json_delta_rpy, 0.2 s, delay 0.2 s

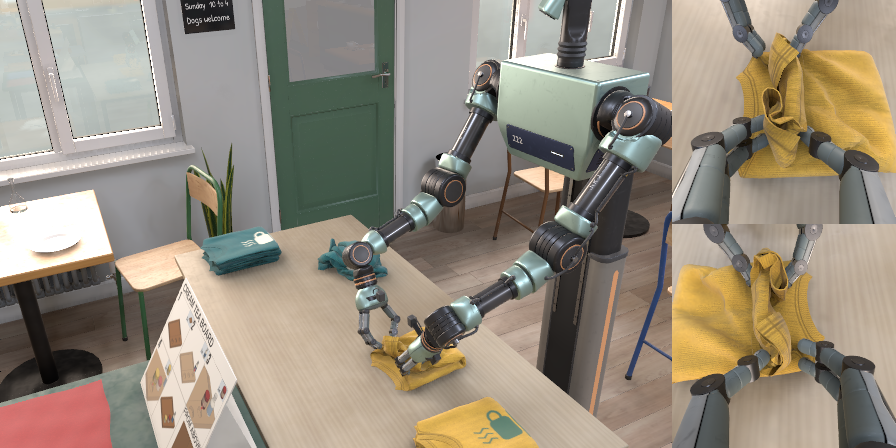R 543 -63 42, -1 56 -83, 100 -1 -2, 31, tips 0 -25 146, 12 23 147, -12 23 147. L 528 52 39, -5 -56 -83, -100 0 5, 31, tips 0 25 145, 12 -24 146, -12 -24 147. Base. Camera 1252 1087 1035, -41 -80 -43, -88 47 -4

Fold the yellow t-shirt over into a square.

{"right": {"position": {"x": 8.3, "y": 0.9, "z": 0.4}, "rotation": {"roll": -0.2, "pitch": -2.2, "yaw": 0.0}, "grip": 0.27}, "left": {"position": {"x": 8.3, "y": -0.8, "z": 0.6}, "rotation": {"roll": 0.5, "pitch": -2.2, "yaw": 0.0}, "grip": 0.27}}
